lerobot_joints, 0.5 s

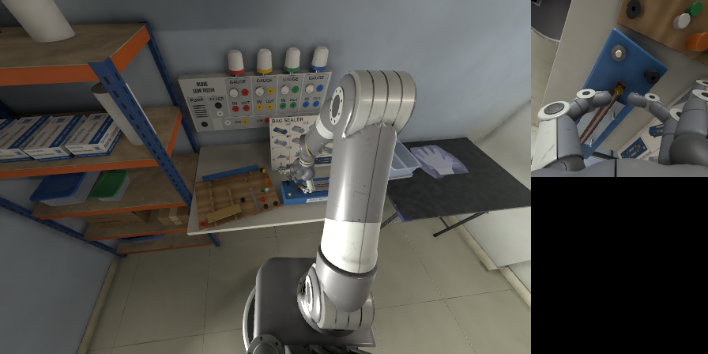R joints 1 31 0 116 -8 38 -49, 549 -3 937, 2 2 -100, 80 60 3, 24, tips 0 -25 158, 30 122 159, 0 23 160, -30 123 158. Torso joints 821. Base. Camera 15 158 1683, 61 1 -79, 2 -100 0
{"j1.pos": 1.1, "j2.pos": 30.7, "j3.pos": 0.3, "j4.pos": 115.6, "j5.pos": -8.1, "j6.pos": 37.6, "j7.pos": -48.8, "grip.pos": 16, "thumb_x.pos": 0.0, "thumb_y.pos": -25.0, "thumb_z.pos": 157.6, "index_x.pos": 30.3, "index_y.pos": 122.2, "index_z.pos": 159.2, "middle_x.pos": 0.0, "middle_y.pos": 22.7, "middle_z.pos": 160.4, "ring_x.pos": -30.3, "ring_y.pos": 123.3, "ring_z.pos": 158.3, "t1.pos": 821.0, "forward.pos": 0.0, "left.pos": 0.0, "turn_left.pos": 0.0}

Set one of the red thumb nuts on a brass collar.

{"j1.pos": 1.1, "j2.pos": 29.1, "j3.pos": 0.2, "j4.pos": 115.6, "j5.pos": -8.8, "j6.pos": 39.7, "j7.pos": -49.3, "grip.pos": 16, "thumb_x.pos": 0.0, "thumb_y.pos": -24.2, "thumb_z.pos": 157.6, "index_x.pos": 30.3, "index_y.pos": 124.9, "index_z.pos": 156.5, "middle_x.pos": 0.0, "middle_y.pos": 22.9, "middle_z.pos": 160.3, "ring_x.pos": -30.3, "ring_y.pos": 124.9, "ring_z.pos": 157.3, "t1.pos": 820.9, "forward.pos": 0.0, "left.pos": 0.0, "turn_left.pos": 0.0}
